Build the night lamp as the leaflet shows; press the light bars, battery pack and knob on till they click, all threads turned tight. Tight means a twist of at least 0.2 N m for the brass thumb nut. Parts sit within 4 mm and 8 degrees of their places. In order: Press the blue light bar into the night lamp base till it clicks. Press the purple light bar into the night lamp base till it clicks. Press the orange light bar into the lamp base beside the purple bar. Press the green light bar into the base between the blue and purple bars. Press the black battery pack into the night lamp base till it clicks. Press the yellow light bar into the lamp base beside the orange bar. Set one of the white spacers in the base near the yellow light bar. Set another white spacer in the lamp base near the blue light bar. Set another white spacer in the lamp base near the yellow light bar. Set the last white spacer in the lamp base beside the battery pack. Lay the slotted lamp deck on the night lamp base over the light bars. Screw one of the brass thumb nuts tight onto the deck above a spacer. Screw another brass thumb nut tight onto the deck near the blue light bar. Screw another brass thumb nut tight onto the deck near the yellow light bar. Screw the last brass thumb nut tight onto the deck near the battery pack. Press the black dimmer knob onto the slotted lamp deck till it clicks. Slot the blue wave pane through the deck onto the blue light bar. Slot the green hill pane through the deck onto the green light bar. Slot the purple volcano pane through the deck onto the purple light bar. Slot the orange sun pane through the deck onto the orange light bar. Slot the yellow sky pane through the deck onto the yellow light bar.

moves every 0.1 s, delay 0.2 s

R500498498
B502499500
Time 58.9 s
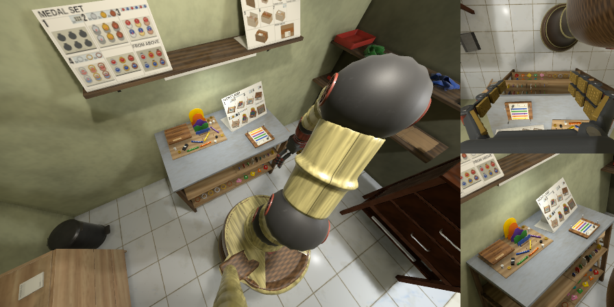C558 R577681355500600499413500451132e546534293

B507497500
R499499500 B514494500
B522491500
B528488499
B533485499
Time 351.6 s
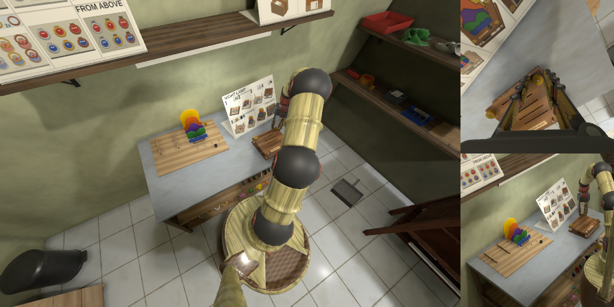C558 R578698429500600500599500489034e555567346

R500489498
R496483497500500500505
R483483491500499500500
R467487484500496500500
R454491479500491500500
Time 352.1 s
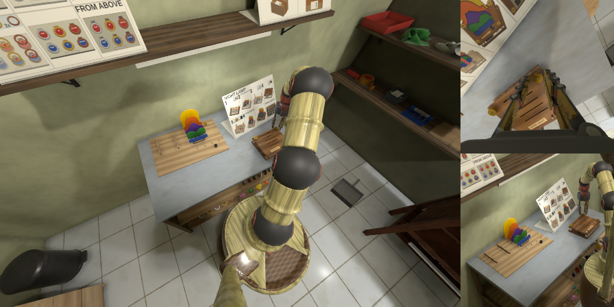C558 R577694429500600500599500489033e555565345

R447493475500486500500
R445496474500479500500
R446497474500473500500
R447498475499469501500
R447499476499466501500
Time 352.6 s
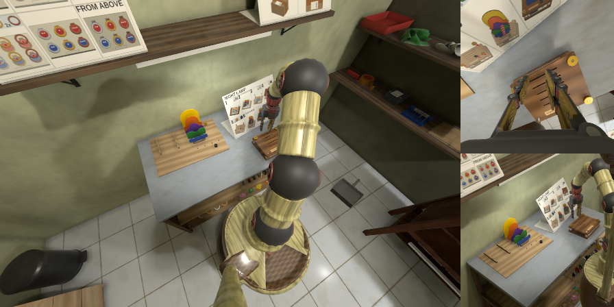C558 R554691418501600501599499510038e543555336

R446499480500465501500
R445498484500465500500
R444498492499465500500
R443499499499465501500
R444499508499465501500
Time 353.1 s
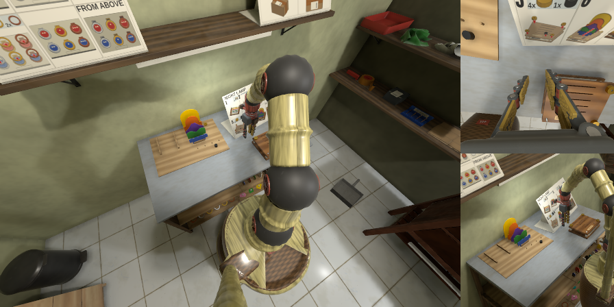C558 R525690407501600501575499567038e530550329

R446498515500465501500
R448498523500465501500
R451498529500465501500
R455498534500465501500
R458498537500466501500
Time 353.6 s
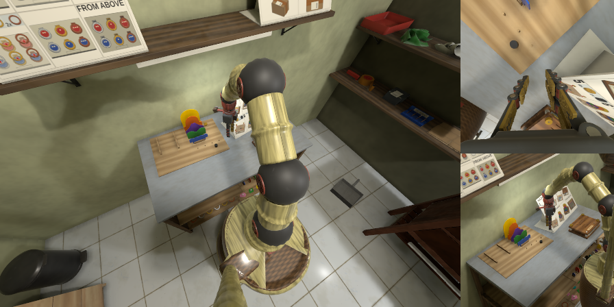C558 R493690414501600500512500599038e514557336

R458499539500468501500
R458500540501471501500
R457502541501476501500
R458504540501482501500
R464508533501489501500
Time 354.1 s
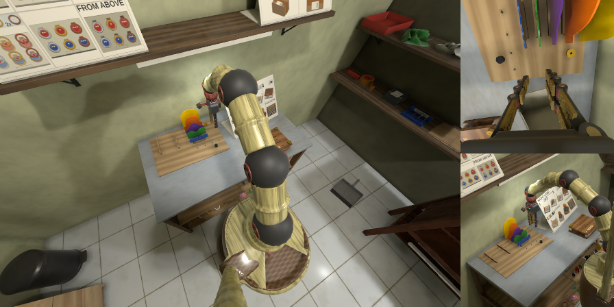C558 R472691432501600499458501591038e505569347

R473511525501494501500
R485511515
R494511507
R500509502
R501506500
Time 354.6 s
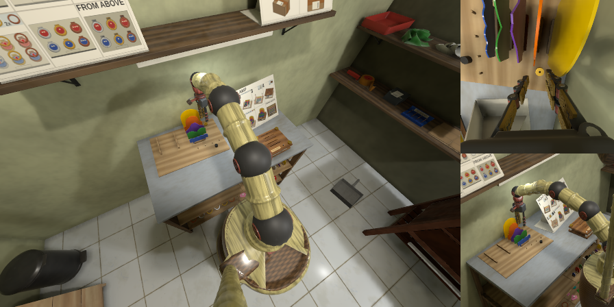C558 R455696448501600499441501580038e495589358

hold
hold
hold
hold
hold
R502498499
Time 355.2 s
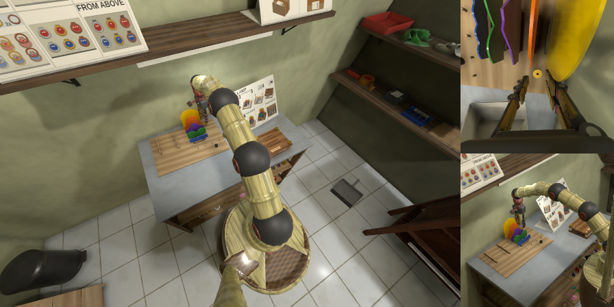C558 R454699449500600500441500581038e495591359

hold
R502498499
hold
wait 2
R500507499
R500516499
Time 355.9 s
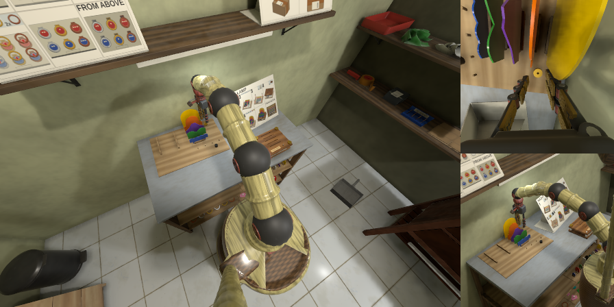C558 R455699449500600500441500581038e495590359

R500519498
R501516499
R501511499
R501507498
R501503498
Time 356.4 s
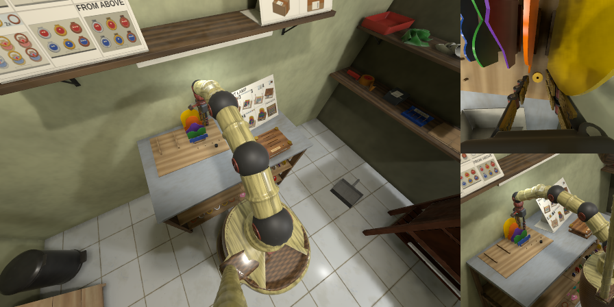C558 R455708449500600500441500581038e494595360

hold
hold
R501498500500500500462
hold
R501498499
hold
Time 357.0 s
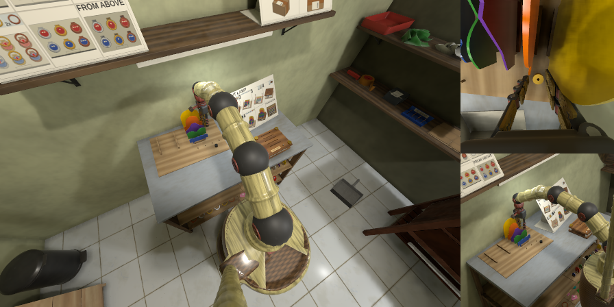C558 R455710449500600500441500581038e494596361

hold
hold
hold
hold
hold
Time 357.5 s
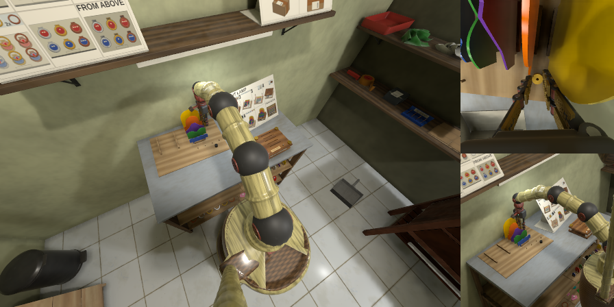C558 R455709449500600500441500581024e494596361

hold
hold
R501494499
R501490499
R500485499
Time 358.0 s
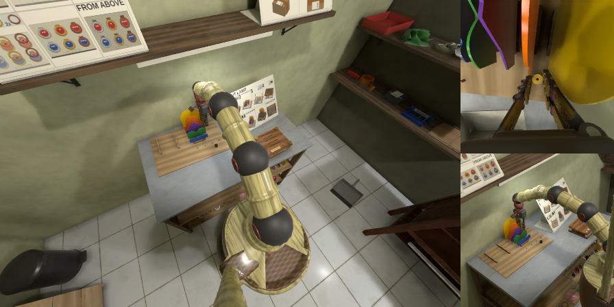C558 R455709449500600500441500581023e494596361

R501484498
R501484499
R501488499
R500493499
hold
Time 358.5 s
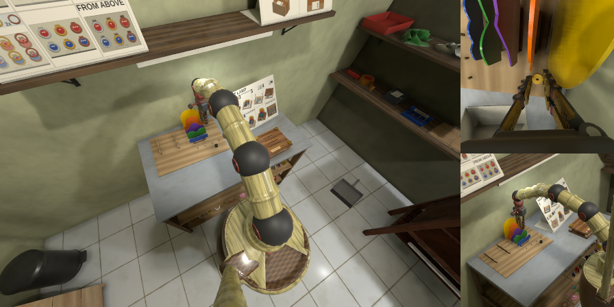C558 R455703449500600500441500581023e495592360

R501498499
hold
R502496499
R503488497501499500500
R507478493501498500500
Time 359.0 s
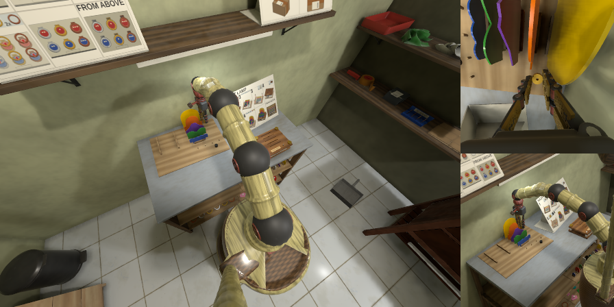C558 R455702449500600500441500581023e495592359

R517471484500492500500
R529471476499485500500
R536476470499476500500
R539484468499468499500
R538490468499461499500
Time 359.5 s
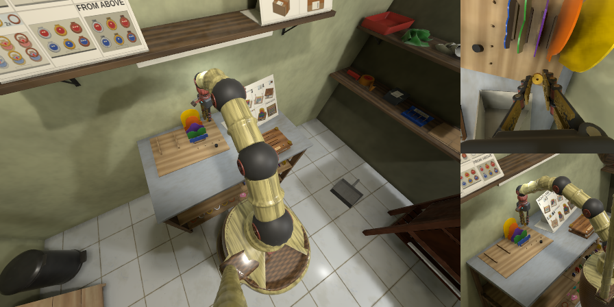C558 R466689440499600501424499565023e502574350

R536493470499457499500
R534495471500456499500
R533497472500456499500
R533498472499455499500
R533498472499455499500
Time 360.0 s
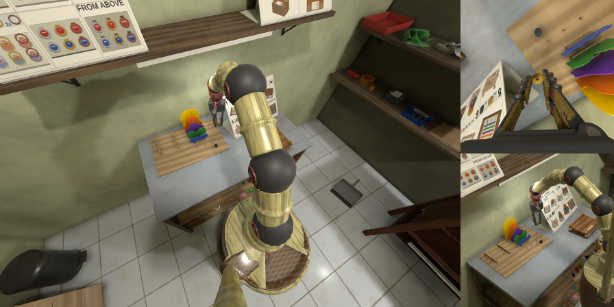C558 R484687424499600501400500493023e512559339

R533498472500455499500
R533498471500455499500
R533498472500456499500
R533499473499456499500
R533499473499455499500
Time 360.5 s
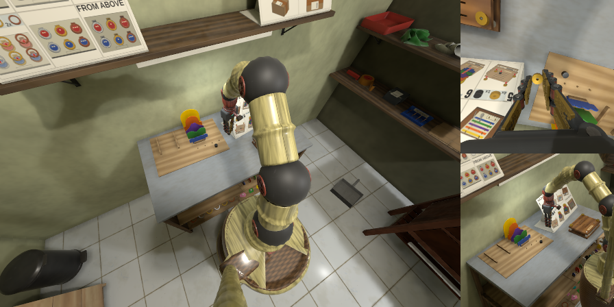C558 R500686410499600501433500426023e519552331

R534499473500455499500
R534498474500455499500
R535498475500455499500
R536499476500455499500
R537499477500455499500
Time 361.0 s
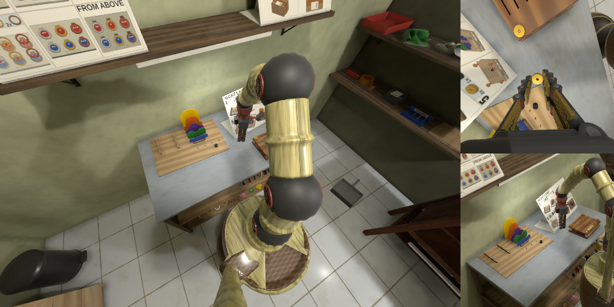C558 R518686397499600500511500401023e527546321

R540498478500457499500
R543498478500459499500
R548499479500464499500
R551500481500471498500
R545502485500481498500
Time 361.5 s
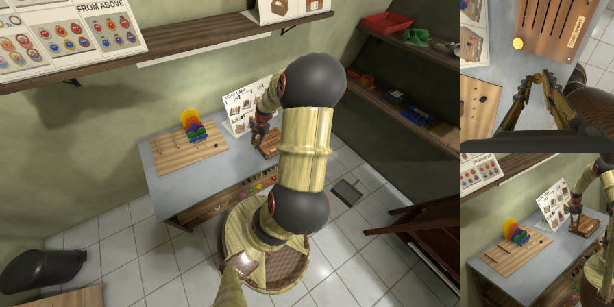C558 R540687385499600500579501439023e536542313

R535505488500490499500
R522507492500496499500
R511508496
R504507498
R501506499
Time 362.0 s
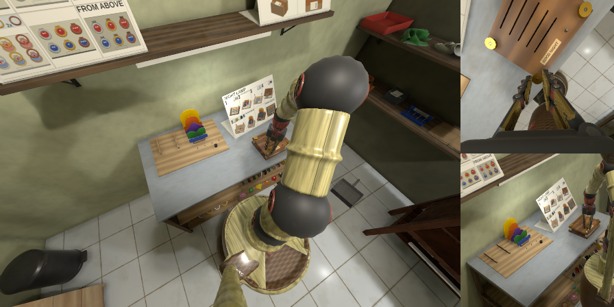C558 R558690379499600500592501461023e543542310

hold
hold
hold
hold
hold
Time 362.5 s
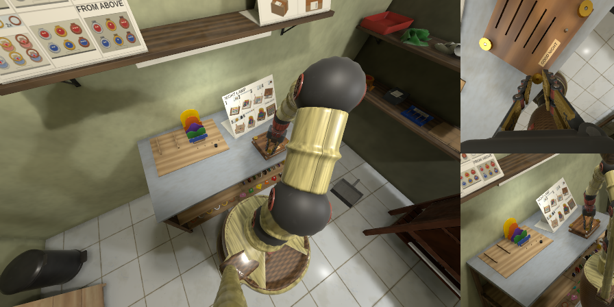C558 R559692379500600500592500461023e544543312

hold
R499499499
R498499499
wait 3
R499499498
R498500498
R498501498
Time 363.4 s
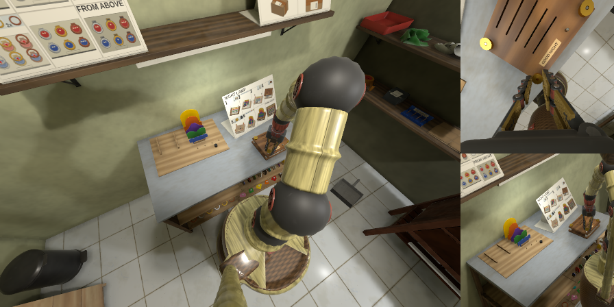C558 R559692379500600500592500461023e544543312

R499501499
R500502499
R500502499
R500502499
R499501499
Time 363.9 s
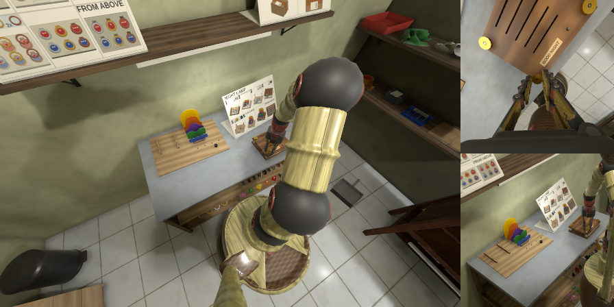C558 R558694379500600500592500461023e544544313

R499502499
R500503499
R500503499
R500502498
hold
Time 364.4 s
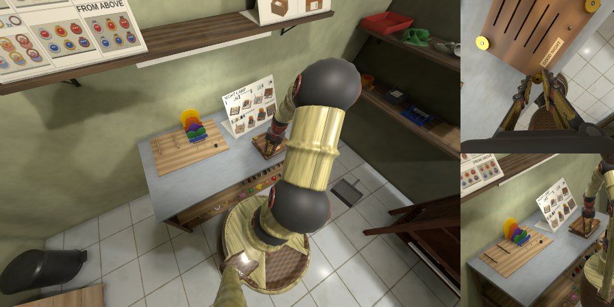C558 R558696379500600500592500461023e544545315

hold
R499500498500525500500
R499499499500550500500
R498499499500559500500
R498499499500559501500
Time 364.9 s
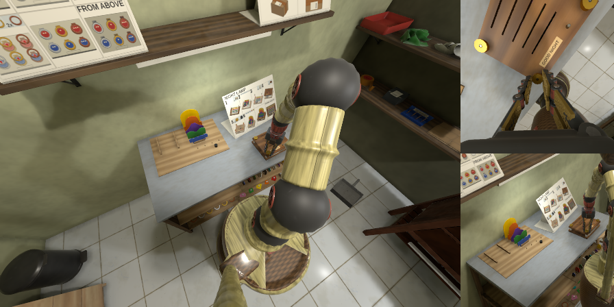C558 R558696379500600500585500448023e544545315

R497499499500559501500
R497499500500559501500
R497499500500560501500
R497499500501560501500
R497499501501559501500
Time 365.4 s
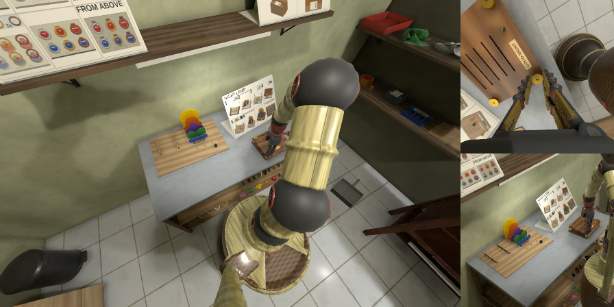C558 R558696379501600500492500400023e543545315

R497499502501559501500
R497499502501560501500
R498499502501560501500
R499499502501560501500
R499499502502560501500
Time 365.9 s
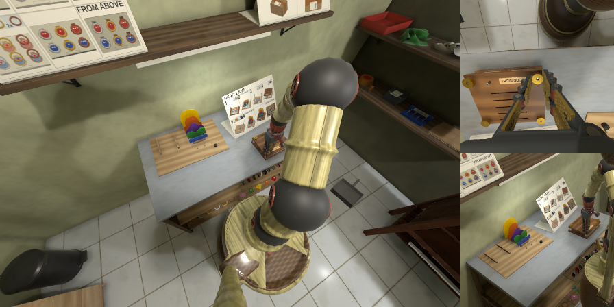C558 R558696379501600499407501464023e543545316

R500499502502559501500
R500499502502559501500
R501499502502560500500
R501499502502560500500
R501499502502560500500
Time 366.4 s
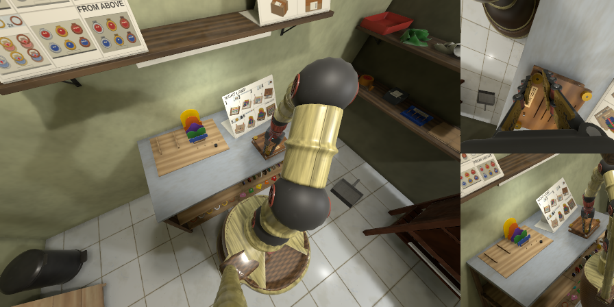C558 R558697379500600499427501568023e544545317

R502499502502559500500
R502499501502559500500
R502499501501560500500
R502499500501560500500
R502499500501560499500
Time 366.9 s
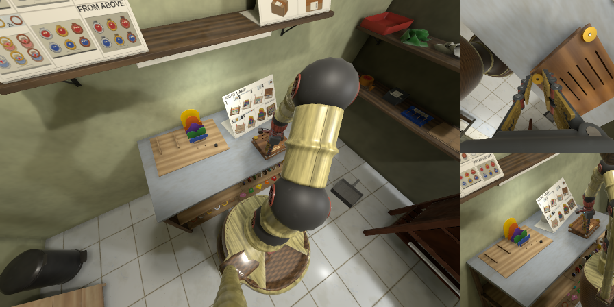C558 R558697379500600499529501596023e545545316

R502499499501560499500
R502499499501555499510
R502499499501534499500
R502499499500513499500
hold
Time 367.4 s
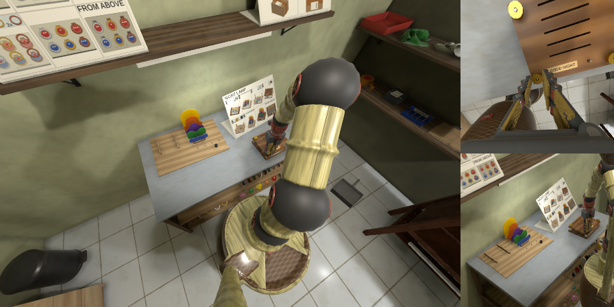C558 R558697379499600500598501518023e545545315

hold
hold
hold
hold
hold
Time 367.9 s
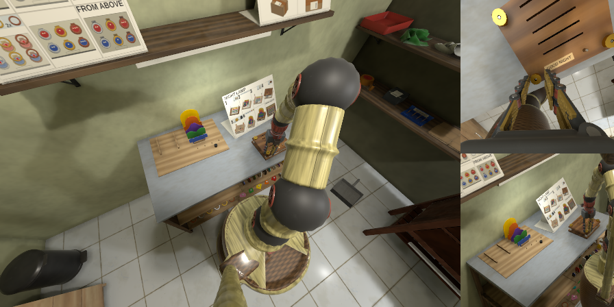C558 R559697379500600500600500507034e544545315

R499499499500475500500
R498499500500450500500
R498498500501441500500
R499498500501440500500
R500498499500440499500
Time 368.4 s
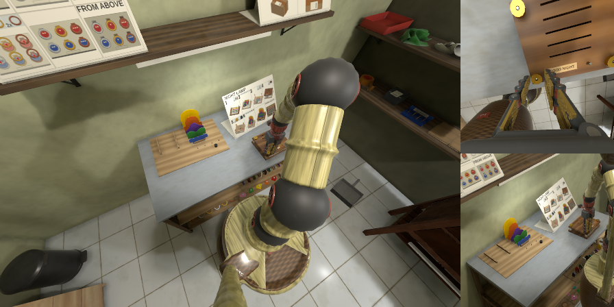C558 R558697379500600500586500552034e544545316

R500498498500440499500
R500498499500441500500
R500499499500441500500
R500499499500440500500
R500498498500440499500
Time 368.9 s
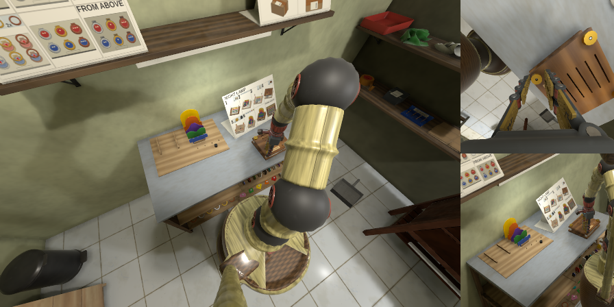C558 R558697379500600500501500600034e544545315

R500498498500441499500
R499498499500441500500
R499499499500440500500
R500499499500440499500
R500498499500441499500
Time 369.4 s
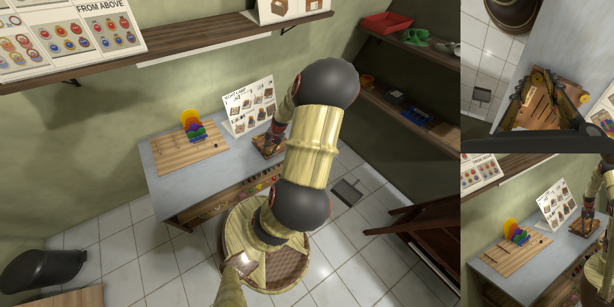C558 R558697379500600500411500545034e544545316

R500498499500441500500
R500498499500440500500
R500499498500440499500
R499498499500441499500
R499498499500441500500
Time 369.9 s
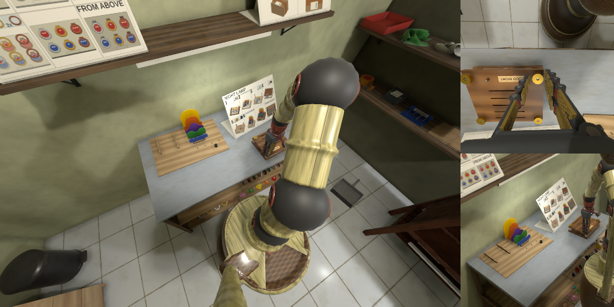C558 R558697379500600500421500438034e545545316

R500498499500440500500
R500499498500440500500
R499498499501441500500
R499498499501445500488
R500498499500465500500
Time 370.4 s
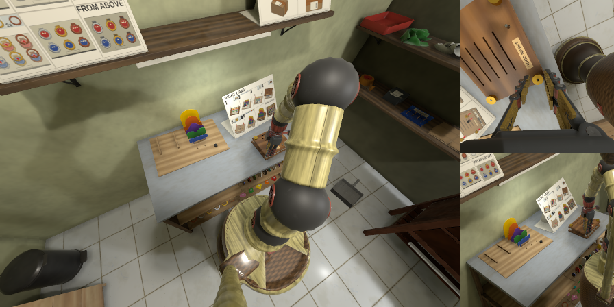C558 R558697379500600500532500405034e544545316

hold
hold
hold
hold
hold
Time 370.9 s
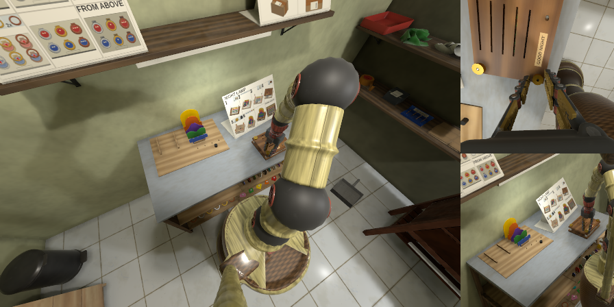C558 R558697379500600500568500427030e544545316

hold
R499498499501504500500
R499498499501524500500
R499498499500547500500
R499498499500558500500
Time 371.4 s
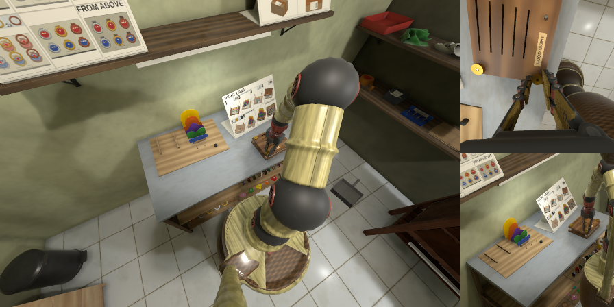C558 R558697379500600500563500422024e544545316

R499498500500560500500
R499498500501561501500
R499498500501561501500
R500498500500561501500
R500498500500560500500
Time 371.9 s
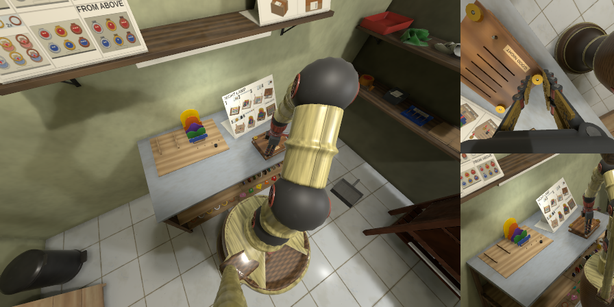C558 R558697379500600500472500404024e544545316

R500498500500560500500
R500498500501561500500
R500498500501561500500
R500498500501560501500
R500498500501560501500
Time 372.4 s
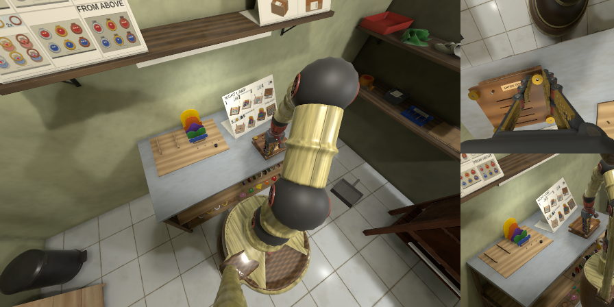C558 R558697379500600499401500484024e544545316

R500498500501561500500
R500498501501561500500
R500498501501560500500
R500498501501560500500
R500498501501560500500
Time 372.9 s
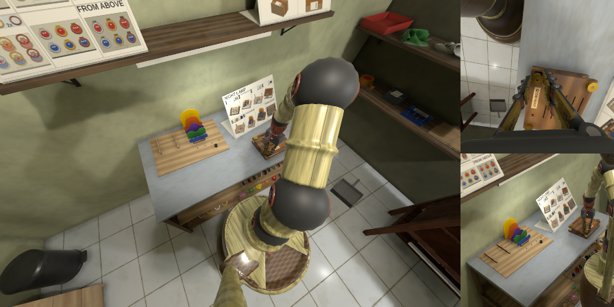C558 R558697379500600500443500582024e544545316

R500498501501561500500
R500498501501561500500
R500498501501560500500
R500498501501556500500
R500498501501536500500
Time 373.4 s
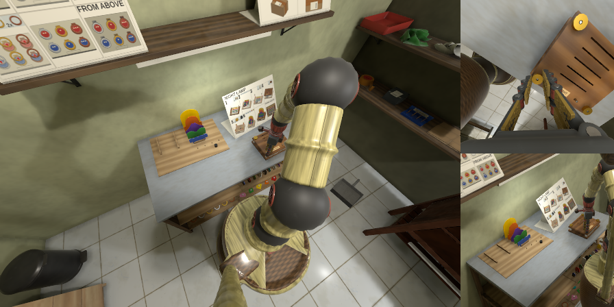C558 R558697379500600499549501587024e544545316

hold
hold
R501498500501501500500
R501498500501501500509
hold
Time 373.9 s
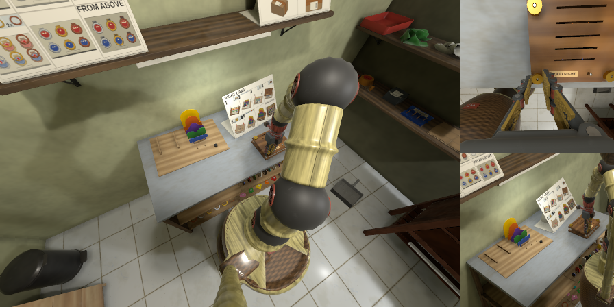C558 R558697379500600499587500550024e544545316

hold
hold
hold
hold
R499499499500496500500
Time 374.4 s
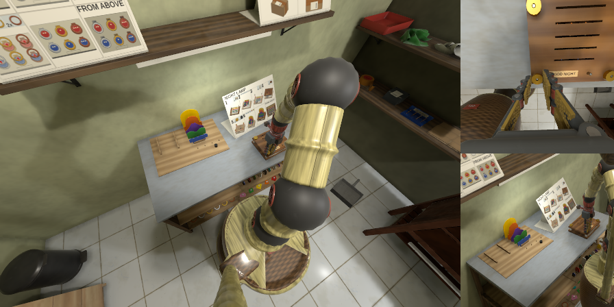C558 R558697379500600500587500550031e545545316

R499498499500475500500
R499498499500452500500
R500498498501442500500
R500499498501441500500
R500498498500441499500
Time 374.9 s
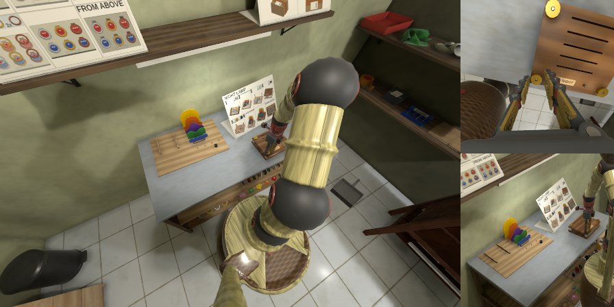C558 R558697379500600500563500578033e544545316

R500498499500440499500
R499498499500440500500
R499499499500441500500
R500499499500441499500
R500498499500440499500
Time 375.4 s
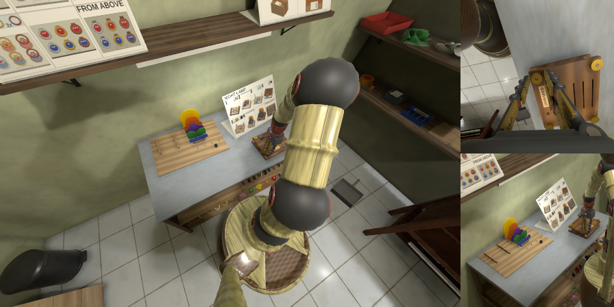C558 R558697379500600500458500591033e544545316

R500498499500440500500
R500498499500441500500
R500499498500441500500
R499498498500440499500
R499498499500440499500
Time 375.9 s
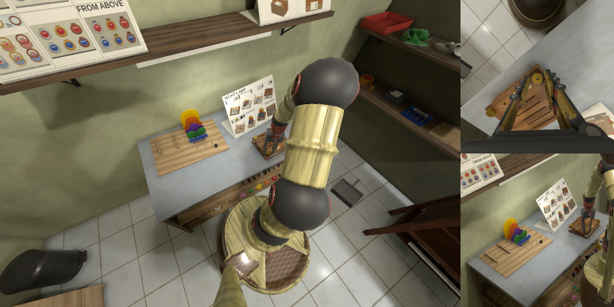C558 R558697379500600500400500490033e545545316

R500498499500440500500
R500499499500441500500
R500499499501441500500
R499498499500440500500
R500498498500440499500
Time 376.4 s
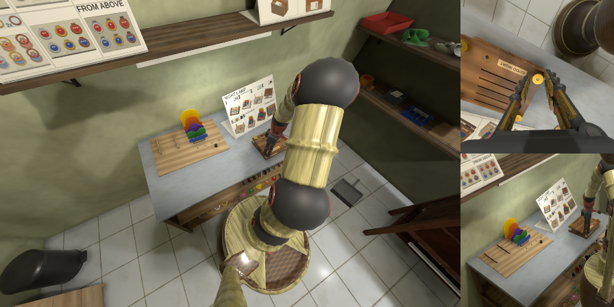C558 R558697379500600500466500406033e545545316

R500498499501441499500
R499499499500445500488
R499498499500465500500
hold
R500498498
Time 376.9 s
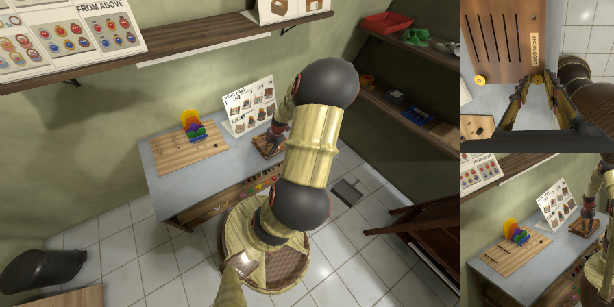C558 R558697379500600500560500420033e544545316

R500499498500500500500
hold
R499498500500504500500
R499498500500525500500
R499498500501547500500
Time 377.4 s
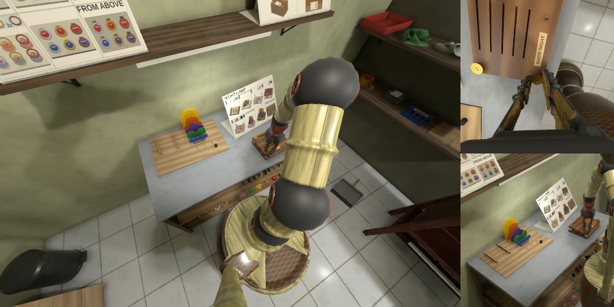C558 R558697379500600500568500427025e544545316

R499498500501558500500
R499498500501560501500
R499498500500561501500
R499498500500561501500
R499498500501560500500
